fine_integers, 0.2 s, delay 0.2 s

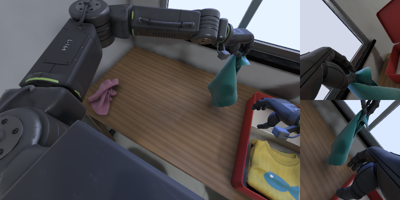R 458 -172 231, 13 5 -99, 92 37 14, 50, tips 13 8 105, 18 70 106, 3 71 106, -11 71 102, -23 73 92. L 610 -42 319, 33 -33 -88, -62 62 -47, 0, tips 14 -40 101, 18 -52 106, 4 -50 104, -11 -46 101, -24 -47 92. Base. Head 30 56. Camera 116 33 615, 48 28 -83, 50 -87 0
45783,-17230,23116,17102,25366,1746,4956,1287,836,10471,1778,7041,10567,321,7063,10551,-1080,7085,10236,-2304,7273,9178,60976,-4213,31947,-11024,26585,-6676,0,1429,-3970,10108,1804,-5209,10557,385,-4959,10423,-1051,-4612,10075,-2351,-4725,9197,0,0,0,5249,9773

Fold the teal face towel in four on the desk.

45740,-17097,23144,17092,25352,1722,4997,1212,889,10464,1771,6990,10567,323,7081,10554,-1075,7034,10237,-2294,7271,9179,55608,3470,25362,-10986,26603,-6697,0,1540,-5302,9432,1699,-3786,10023,406,-4522,10210,-1051,-4599,10068,-2353,-4721,9198,-13,-14,-3,5243,9773
